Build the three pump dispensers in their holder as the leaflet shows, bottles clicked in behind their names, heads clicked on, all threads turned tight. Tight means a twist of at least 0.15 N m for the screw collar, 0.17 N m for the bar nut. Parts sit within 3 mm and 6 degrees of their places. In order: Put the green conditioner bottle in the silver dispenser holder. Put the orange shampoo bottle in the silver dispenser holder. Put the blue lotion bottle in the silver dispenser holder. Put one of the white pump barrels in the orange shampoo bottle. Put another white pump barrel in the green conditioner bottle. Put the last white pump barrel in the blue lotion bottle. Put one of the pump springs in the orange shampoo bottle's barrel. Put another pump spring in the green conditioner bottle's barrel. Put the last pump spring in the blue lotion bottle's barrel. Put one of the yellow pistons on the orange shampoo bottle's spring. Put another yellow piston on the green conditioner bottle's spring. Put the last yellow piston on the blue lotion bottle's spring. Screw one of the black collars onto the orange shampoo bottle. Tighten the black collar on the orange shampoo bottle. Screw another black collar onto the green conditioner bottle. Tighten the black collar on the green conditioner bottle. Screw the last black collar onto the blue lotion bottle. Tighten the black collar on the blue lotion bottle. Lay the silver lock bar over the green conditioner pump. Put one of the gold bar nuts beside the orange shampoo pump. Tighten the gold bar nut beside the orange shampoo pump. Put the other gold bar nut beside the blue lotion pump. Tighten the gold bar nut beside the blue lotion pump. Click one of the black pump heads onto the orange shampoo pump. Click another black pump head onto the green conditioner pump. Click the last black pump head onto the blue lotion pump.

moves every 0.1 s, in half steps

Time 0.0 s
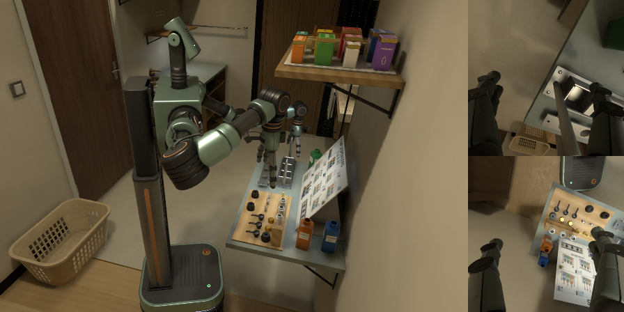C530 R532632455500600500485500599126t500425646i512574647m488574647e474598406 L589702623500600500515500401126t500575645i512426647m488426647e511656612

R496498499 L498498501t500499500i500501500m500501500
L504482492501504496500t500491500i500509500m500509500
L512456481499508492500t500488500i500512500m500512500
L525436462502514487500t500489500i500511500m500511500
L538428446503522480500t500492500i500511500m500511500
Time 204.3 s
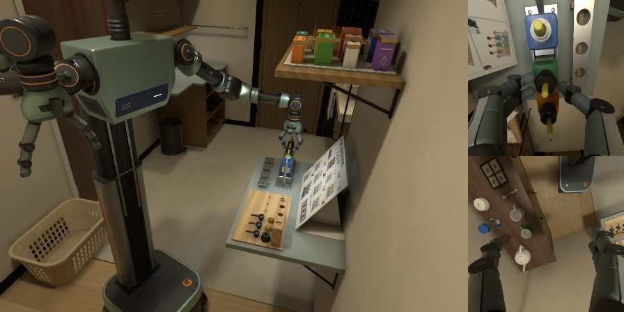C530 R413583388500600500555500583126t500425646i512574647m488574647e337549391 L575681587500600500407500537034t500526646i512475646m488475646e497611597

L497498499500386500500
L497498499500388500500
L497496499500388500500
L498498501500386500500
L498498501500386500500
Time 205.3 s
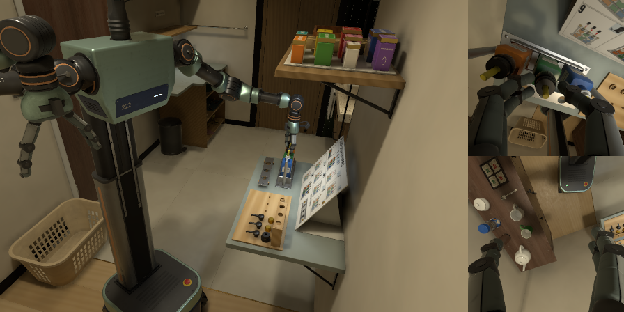C530 R413583388500600500555500583126t500425646i512574647m488574647e337549391 L575681586500600500519500402034t500526646i512475646m488475646e497611597

L498498501500386500500
L499498503500388500500
L499498503500388500500
L498498501500412500500
L498498501500454500500
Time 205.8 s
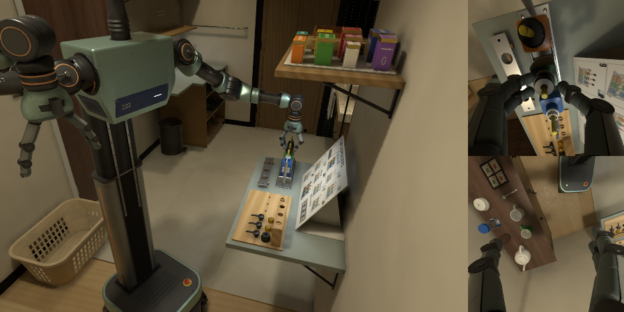C530 R413583388500600500555500583126t500425646i512574647m488574647e337549391 L576681586500600500588500453034t500526646i512475646m488475646e497611596

hold
hold
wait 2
L496498499
hold
hold
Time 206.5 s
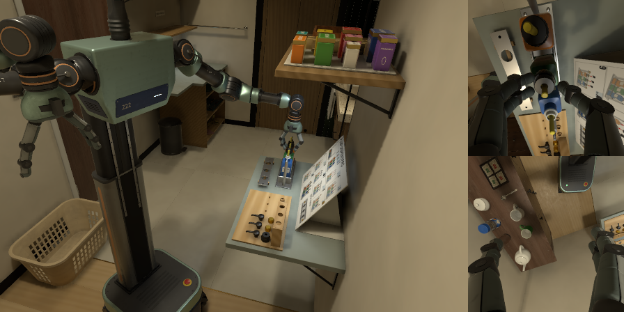C530 R413583388500600500555500583126t500425646i512574647m488574647e337549391 L575681586500600500589500455034t500526646i512475646m488475646e497611596

hold
Lt500494500i500504501m500504501
L498500501
L496502501t500494500i500505500m500505500
L496502501t500494500i500506500m500506500
L498504501t500499500i500502500m500506500
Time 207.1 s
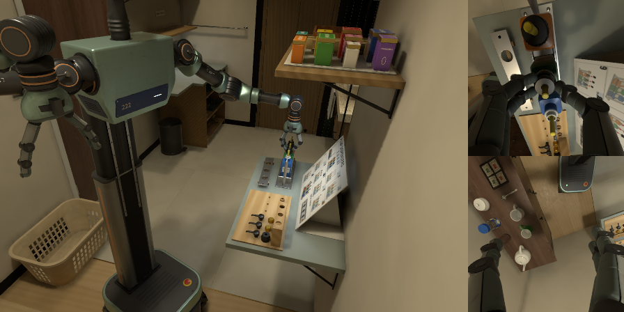C530 R413583388500600500555500583126t500425646i512574647m488574647e337549391 L575681586500600500589500455024t500521646i512480647m488480647e497611597

L498504501500508500500t500498499i500502499m500501499
L498506501500546500500t500492497i500507498m500505498
L498506501500586500500t500485494i500511496m500510496
L498504501500608500500t500481492i500514495m500513495
L496504499500616500500
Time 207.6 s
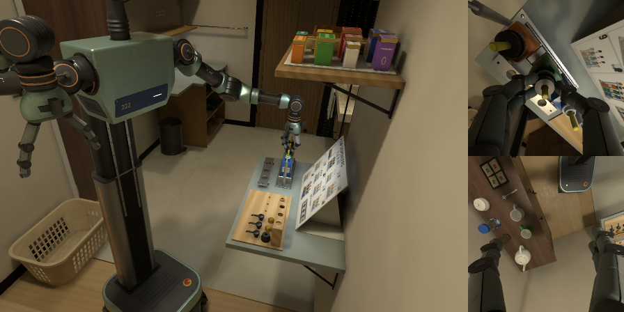C530 R413583388500600500555500583126t500425646i512574647m488574647e337549391 L575681586500600500547500412022t500519645i512481646m488481646e497611596

L496504499500614500500
L496504501500614500500t500483493
L496504501498614501500
L496504501498614501500
L496504501498614501500
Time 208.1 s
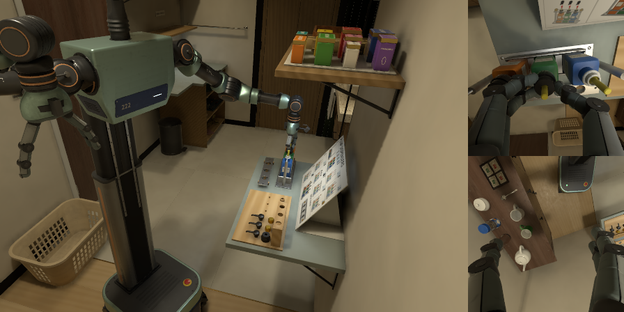C530 R413583388500600500555500583126t500425646i512574647m488574647e337549391 L575682586500600501459501409022t500519645i512481646m488481646e497611596

L496504501498616501500
L497504503498614501500
L499504503500616500500
L499504503500614500500
L499504503500616500500
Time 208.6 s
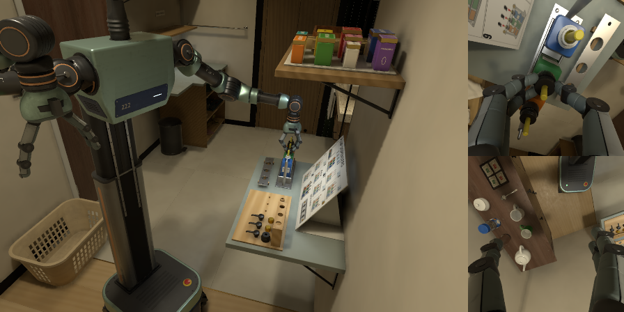C530 R413583388500600500555500583126t500425646i512574647m488574647e337549391 L575682586501600500400501498021t500519645i512481646m488481646e496611597

L499504503499616503500
L499504503501614502500
L499504503500616500500
L499504503500614500500
L501504502501616502500
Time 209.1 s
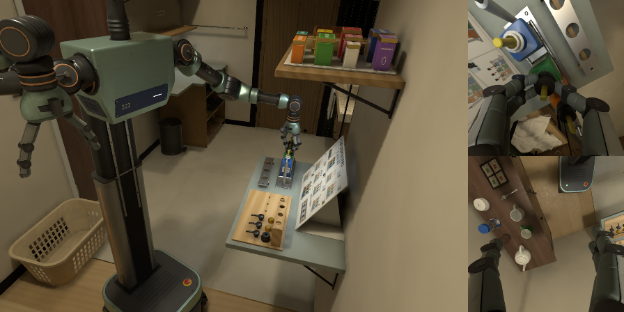C530 R413583388500600500555500583126t500425646i512574647m488574647e337549391 L575682587501600500445501584021t500519645i512481646m488481646e496611597

L500504500501614502500
L500504500500616500500
L500504500500614500500
L500504500502614499500
L500504500502614499500
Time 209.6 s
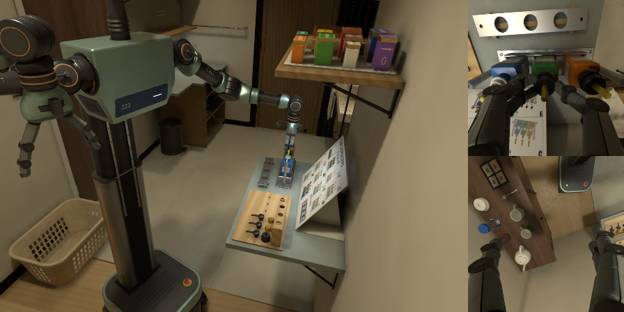C530 R413583388500600500555500583126t500425646i512574647m488574647e337549391 L575682587500600500542500591022t500519645i512481646m488481646e497611596

L499504498500616500500
L499504498500616500500
L499504498502616499500
L499504498502610499500
L497504499500570500500
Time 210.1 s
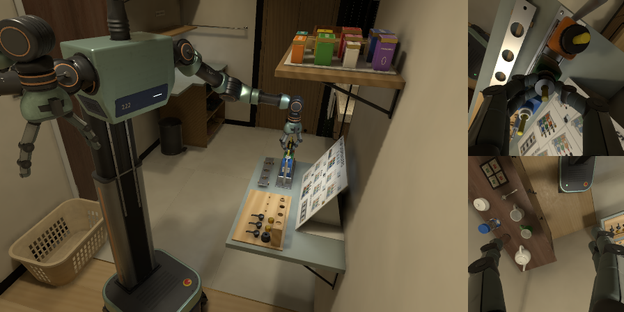C530 R413583388500600500555500583126t500425646i512574647m488574647e337549391 L575682586500600500597500523022t500519645i512481646m488481646e497611596

hold
L498502501499506498500
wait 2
Lt500487495i500510497m500510497
Lt500495499i500503499m500504499
Lt500501500i500499500m500499500
Lt500502500i500498500m500498500
Lt500503500i500497500m500496500
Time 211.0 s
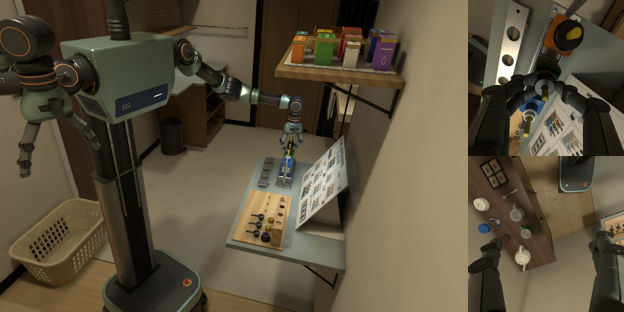C530 R413583388500600500555500583126t500425646i512574647m488574647e337549391 L575682586500600500599500510025t500521645i512480646m488480646e497611596

Lt500503500i500496500m500496500
Lt500503500m500496500
Li500497500m500497500
L498498501500492500500i500499500m500499500
L498496501500458500500t500501500
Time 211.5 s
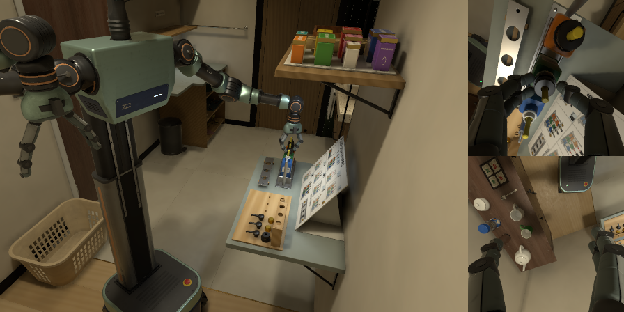C530 R413583388500600500555500583126t500425646i512574647m488574647e337549391 L575683586500600500599500512033t500525645i512475646m488475646e497612596

L498494501500418500500t500501500
L496492501500396500500
L496492501500394500500t500501500
L497492503500392500500
L497494503500392500500
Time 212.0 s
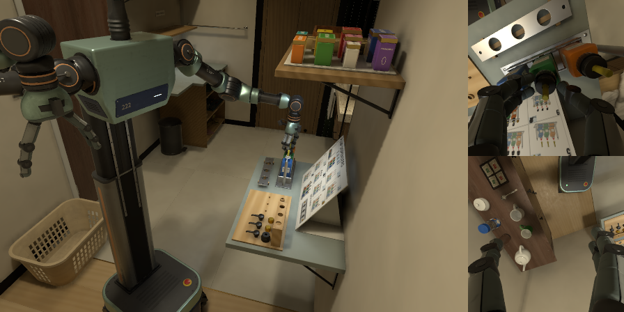C530 R413583388500600500555500583126t500425646i512574647m488574647e337549391 L575682586500600500564500577034t500526646i512475646m488475646e497611597

L496496501500392500500
L496498501500392500500
L496498501500392500500
L496498499500392500500
L496498499500392500500
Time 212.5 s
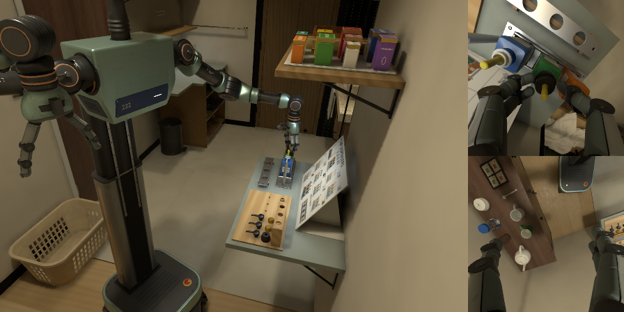C530 R413583388500600500555500583126t500425646i512574647m488574647e337549391 L575681587500600500474500597034t500526646i512475646m488475646e497611597

L496498499500392500500
L497498499500392500500
L497498497500400500500
L497498499500436500500
hold
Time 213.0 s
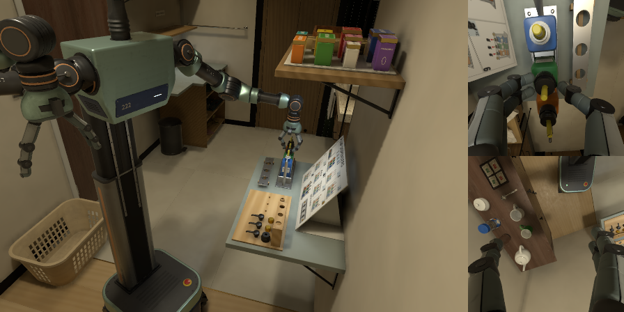C530 R413583388500600500555500583126t500425646i512574647m488574647e337549391 L574681586500600500407500538034t500526646i512475646m488475646e497611597

L498498501
L498498501499500498500
hold
hold
L498500501t500496500i500503500m500503500
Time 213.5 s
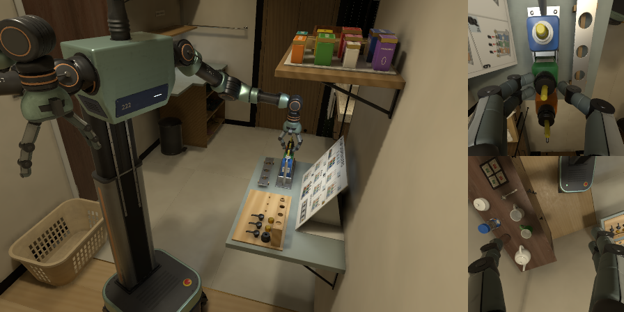C530 R413583388500600500555500583126t500425646i512574647m488574647e337549391 L574681586500600500406500533034t500526646i512475646m488475646e496611598

L496502499t500495500i500504500m500504500
L496504499t500495500i500504500m500504500
Lt500495500i500504500m500504500
L498502501t500495500i500504500m500499500
L498504501500506500500t500499500i500504500
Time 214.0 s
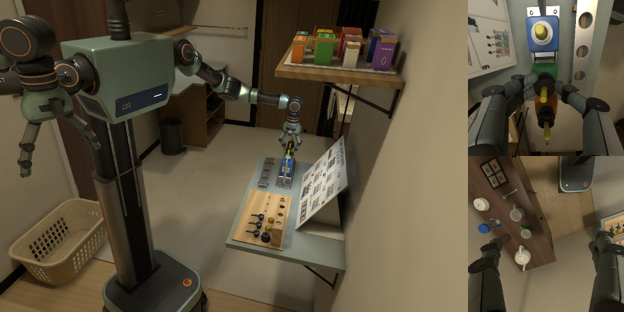C530 R413583388500600500555500583126t500425646i512574647m488574647e337549391 L574682586500600500406500533025t500520646i512480646m488478646e496611597

L498510501500538500500t500499499i500499500m500501500
L499514503500574500500t500484493i500510496m500513496
L497514503501592502500t500486495i500508497m500511497
L497512503501596502500t500492498i500505499m500507499
L499512503500594500500t500495499i500502500m500504500
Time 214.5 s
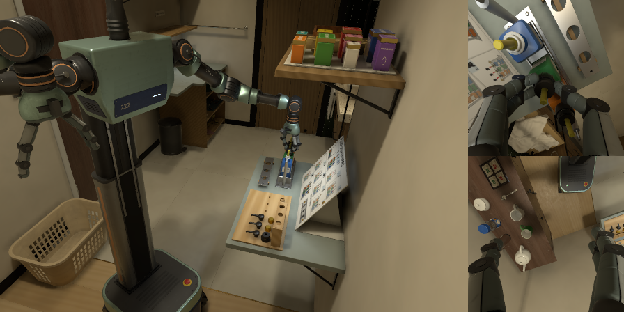C530 R412583388500600500555500583126t500425646i512574647m488574647e337549390 L574683586500600500442500581022t500519645i512482646m488479646e496612596

L499512504498596501500
L499512503499596503500
L501512502501596502500
L501512502500596500500
L501512502500598500500
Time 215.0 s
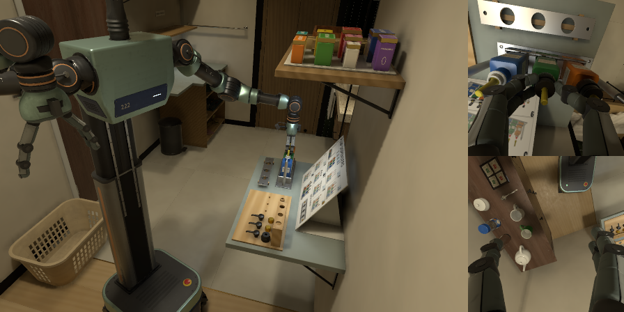C530 R412583388500600500555500583126t500425646i512574647m488574647e337549391 L574683587501600500523500597023t500520645i512482646m488478646e497612597

L500512500501598502500
L500512500501590502500
L500512500498558501500
L499512498498526501500
hold
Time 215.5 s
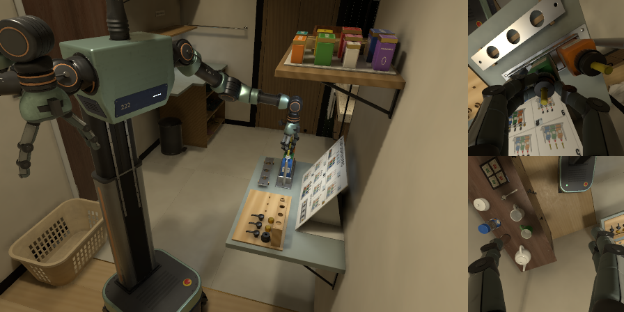C530 R412583388500600500555500583126t500425646i512574647m488574647e337549391 L575683587501600500574500568023t500520645i512481646m488479646e497611596

hold
L497512499500508500500
L497512499500514500500
L497512499501512502500
hold
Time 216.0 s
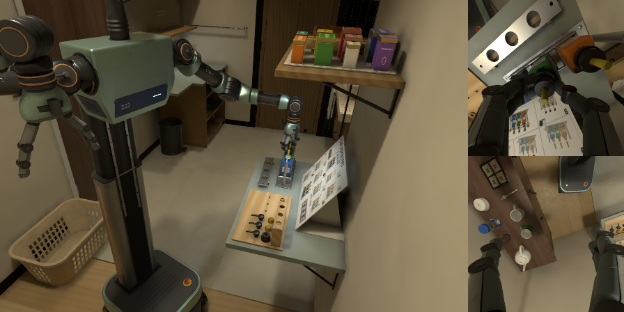C530 R412583388500600500555500583126t500425646i512574647m488574647e337549391 L575683587501600500578499563023t500520645i512480646m488479646e497612596

hold
L496512501498510501500
L496512501498516501500i500505499m500502500
L496512501500514500500
hold
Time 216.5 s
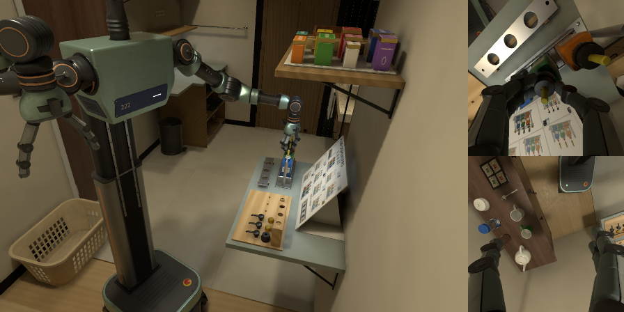C530 R412583388500600500555500583126t500425646i512574647m488574647e337549391 L575683587501600500582499557023t500520645i512480646m488479646e497612596

hold
L496512501499508503500
L496512501499516503500
hold
hold
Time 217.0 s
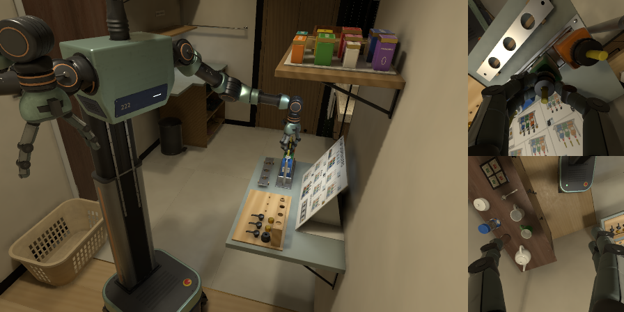C530 R413583388500600500555500583126t500425646i512574647m488574647e337549391 L575683587500600500586500551023t500520645i512479646m488479646e497612596

hold
L496520501500498500500
L496528501500492500500
L496536501501490502500
L496542501499490503500
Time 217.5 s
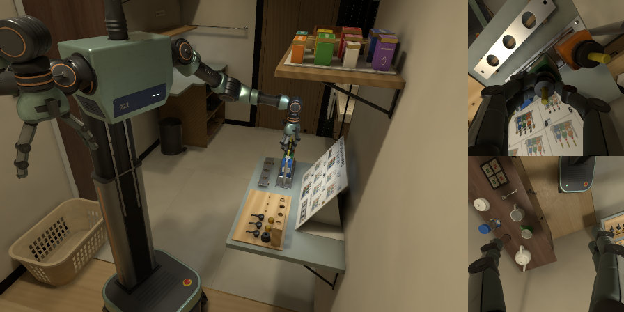C530 R411583387500600500555500583126t500425646i512574647m488574647e337548391 L575683587501600500583499556024t500520645i512479646m488479646e498612595

L498544501499494503500
hold
Li500506499m500505499
L498516501t500490498i500506499m500506499
L496498499
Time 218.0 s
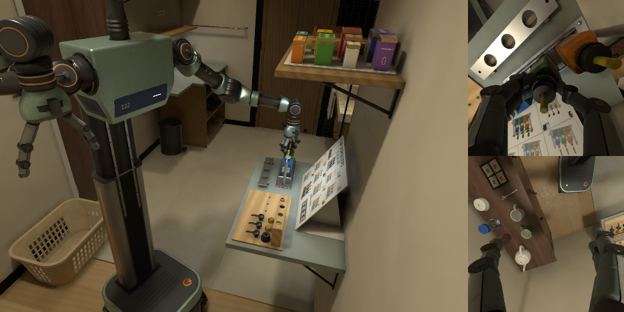C530 R412583388500600500555500583126t500425646i512574647m488574647e337549391 L575686587501600500582499557027t500522646i512478646m488476646e498613594

L497480499t500489497i500508498m500508498
L497480499
Lt500486496i500509498m500509498
L496484499t500486495i500510497
Li500511496m500511497
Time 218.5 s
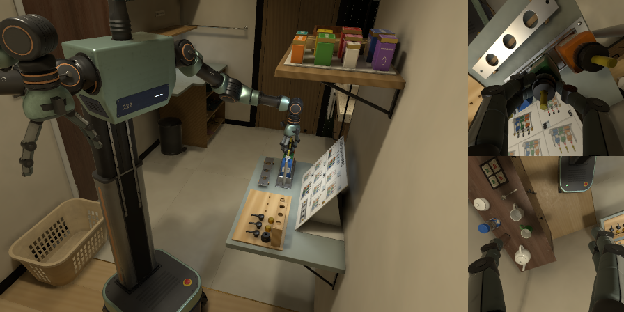C530 R414583388500600500555500583126t500425646i512574647m488574647e337549391 L575685587500600500582500557027t500521646i512478647m488477647e497612596

L497486499t500489496i500509497m500509497
Lt500496499i500503499m500503499
Lt500501500i500499500m500499500
Lt500502500i500498500m500498500
Lt500504500i500497500m500497500
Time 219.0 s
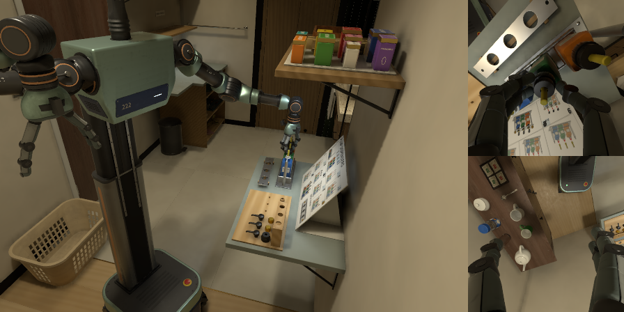C530 R413583388500600500555500583126t500425646i512574647m488574647e337549391 L575683587501600500582500557031t500523647i512476647m488475647e497612596

Lt500504500i500496500m500496500
Lt500505499
Li500498499m500500499
Lt500502499i500500499
hold
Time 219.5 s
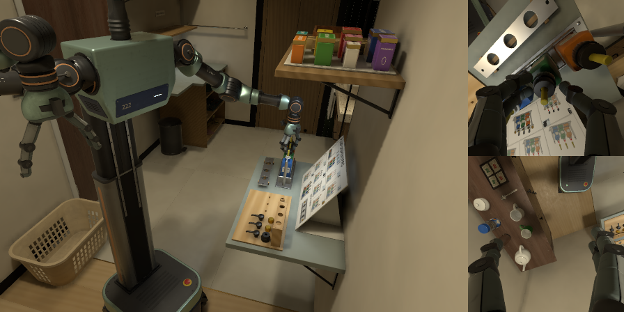C530 R413583388500600500555500583126t500425646i512574647m488574647e337549391 L575683587500600500582500557039t500529646i512473647m488473647e497612596

L496492501
L496462501
L497430499
L495418491
L488426477500498500500
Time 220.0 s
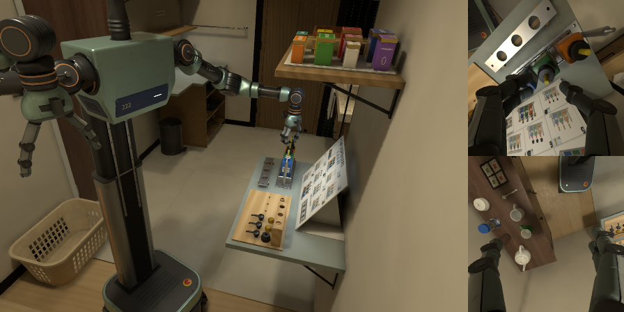C530 R413583388500600500555500583126t500425646i512574647m488574647e337549391 L575670585501600500582500557039t500529645i512473647m488473646e497607601

L476446449500494500500t500499500
L465472425501490502500
L459494408499488503500
L459508402498488501500
L456516399500486500500
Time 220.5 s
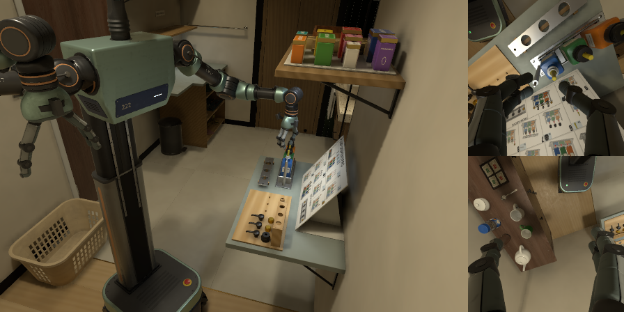C530 R413583388500600500555500583126t500425646i512574647m488574647e337549391 L566667564500600500576500565038t500528645i512473646m488473646e494611600

L455518397500486500500
L456516399500486500500
L456516399500486500500
L457518401500486500500
L459520400498486501500
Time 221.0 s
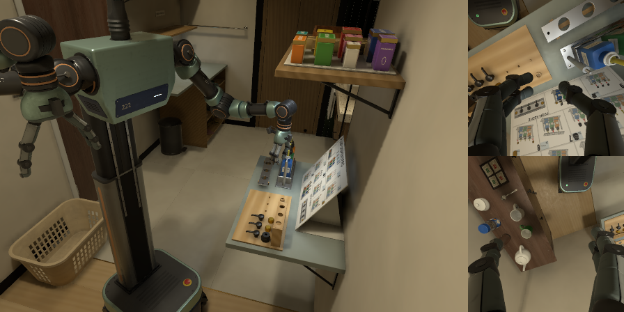C530 R413583388500600500555500583126t500425646i512574647m488574647e337549391 L555671537500600500567500574038t500528645i512473646m488473646e490627581

L457520396498486501500
L460520399500486500500
L460522399500486500500
L462526399500486500500
L464528398500486500500
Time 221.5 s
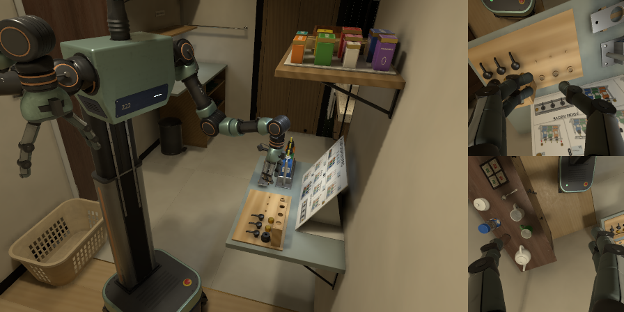C530 R413583388500600500555500583126t500425646i512574647m488574647e337549391 L546677513500600500558500581038t500528645i512473646m488473646e481637555

L467528401499486498500
L469532401499486498500
L474538403500486500500
L481544403498486501500
L488550405498486501500
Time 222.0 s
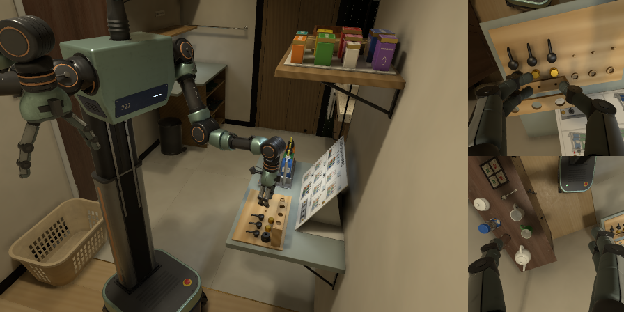C530 R413583388500600500555500583126t500425646i512574647m488574647e337549391 L539688483500600500546500589038t500528645i512473646m488473646e474635531

L493554407499486498500
L495556415499488498500
L498556433497490499500
L497552455498492501500
L497532480
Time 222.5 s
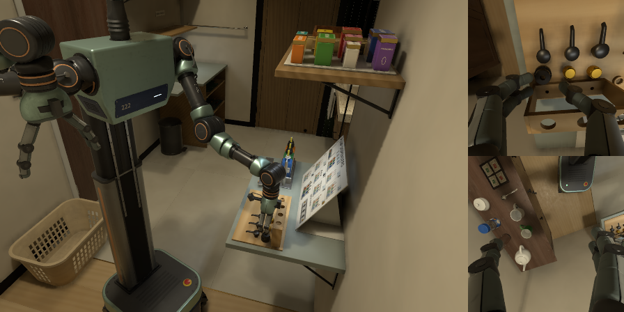C530 R413583387500600500555500583126t500425646i512574647m488574647e337549391 L538702466500600501538500593038t500528645i512473646m488473646e479626517

L499510496
hold
hold
hold
hold
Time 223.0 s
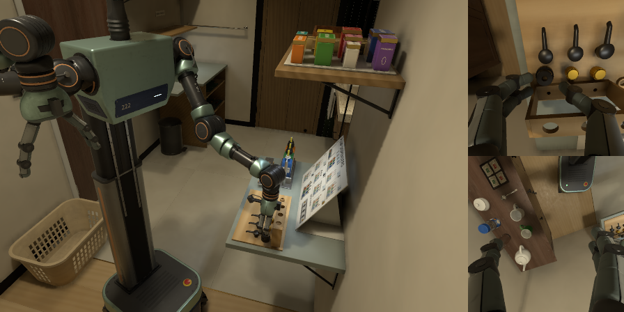C530 R413583388500600500555500583126t500425646i512574647m488574647e337549391 L538703465500600500537500593038t500528645i512473646m488473646e480625516

L501500504
hold
L501498504
hold
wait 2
L499516503
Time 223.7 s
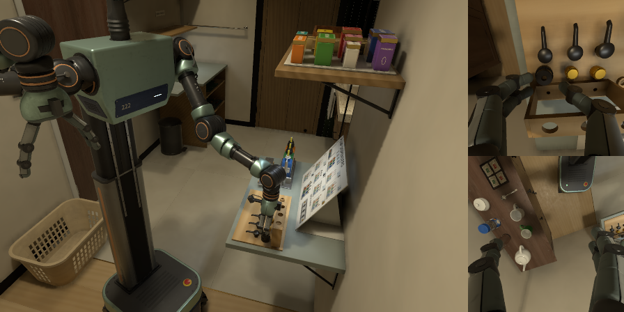C530 R413583388500600500555500583126t500425646i512574647m488574647e337549391 L538703465500600500537500593038t500528645i512473646m488473646e480625516

L498534501
L498538501
L499530503
L499516504
hold
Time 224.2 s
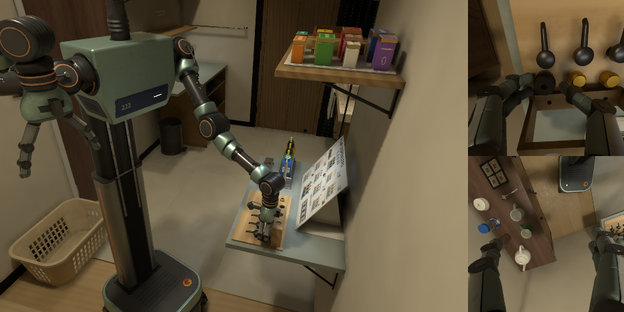C530 R413583387500600500555500583126t500425646i512574647m488574647e337549391 L538711465500600500538500593038t500528645i512473646m488473646e484622515

hold
hold
hold
hold
Lt500495500i500505500m500504500
hold
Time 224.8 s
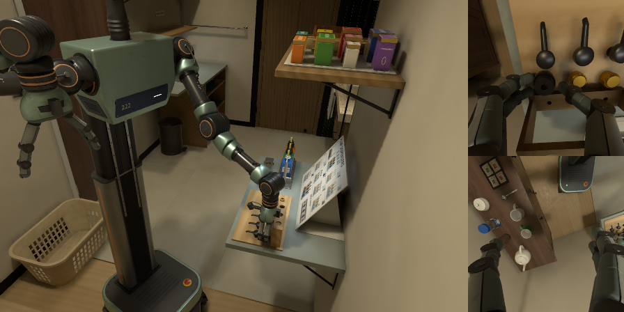C530 R413583388500600500555500583126t500425646i512574647m488574647e337549391 L538711465500600500537500593034t500526645i512475647m488475646e484622515

Lt500495500i500505500m500504500
Lt500495500i500505500m500504500
L499498503t500495500i500505500m500504500
Lt500495500i500505500m500504500
Lt500501500i500499500m500504500
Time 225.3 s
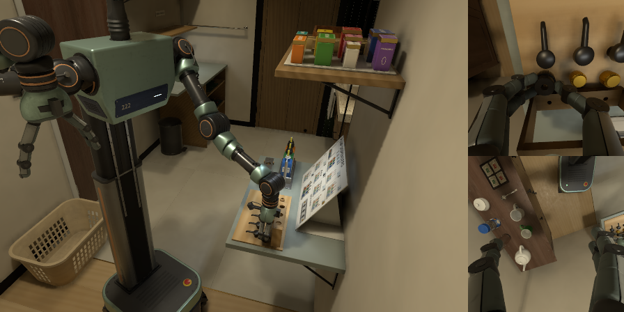C530 R413583388500600500555500583126t500425646i512574647m488574647e337549391 L538711464500600500537500593024t500520646i512480647m488479646e484622515

Lt500499500i500501500m500501500
Lt500492497i500506498m500504499
Lt500485494i500511496m500508497
Lt500486495i500510497
Li500510497m500509497
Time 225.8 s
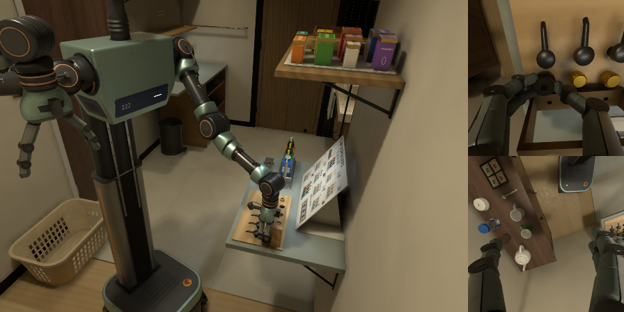C530 R413583388500600500555500583126t500425646i512574647m488574647e337549391 L538711464500600500537500593021t500518645i512481647m488480647e484622515

L499478503t500489496
L499444503
L499412504
L500394506t500488496i500511497m500510497
L500384506t500486495i500512496m500512496
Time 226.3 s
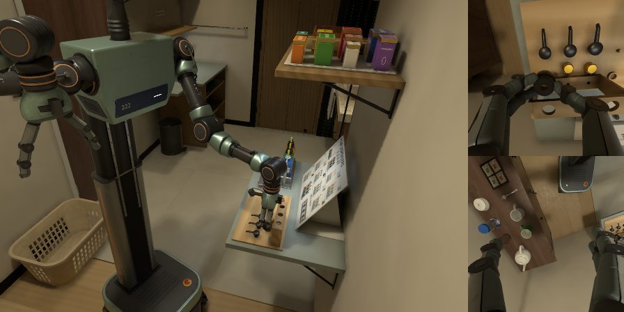C530 R413583388500600500555500583126t500425646i512574647m488574647e337549391 L538693465500600500537500593021t500518645i512481647m488480647e478627517

L502380506t500485494i500514495m500513495
L503382509t500484494
L507382513
L510390516497494497500
L510402518492486490500
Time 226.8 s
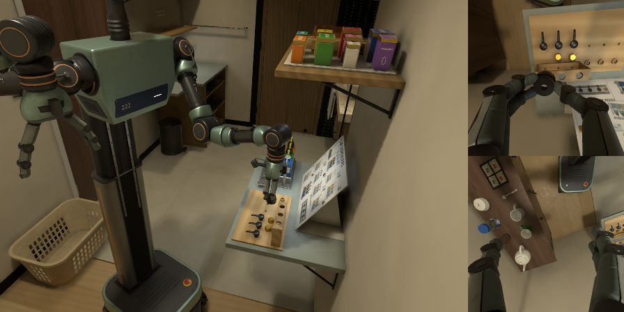C530 R413583387500600500555500583126t500425646i512574647m488574647e337549391 L540666467501600499536501593021t500518645i512481647m488480646e478626515

L509418525487472488500
L509432526481450488500
L518444532479434488500
L523462541483430495500
L531480551487426500500
